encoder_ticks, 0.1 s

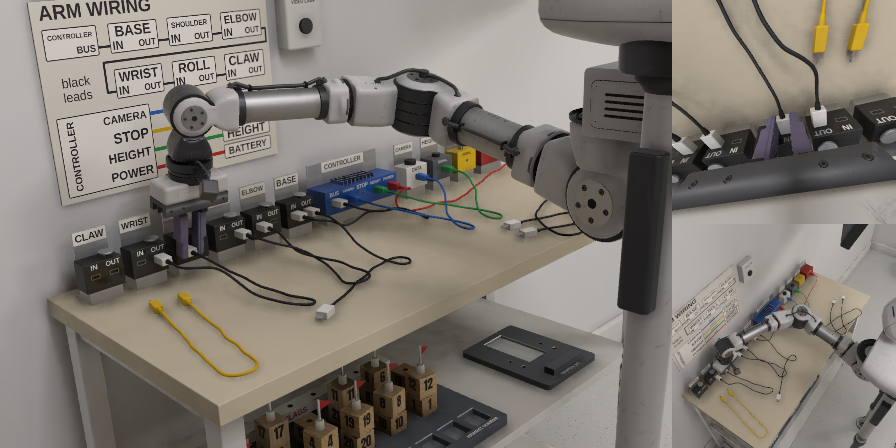R joints 7 104 -90 77 94 -89 71, 785 320 52, 18 1 -98, 1 100 1, 17. Torso joints 437. Base. Camera -255 920 460, 72 -63 -31, -67 -74 -6
2130,3231,1023,2926,3117,1036,2850,17,437,0,0,2048

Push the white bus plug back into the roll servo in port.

2134,3231,1024,2936,3113,1039,2857,0,437,0,0,2048
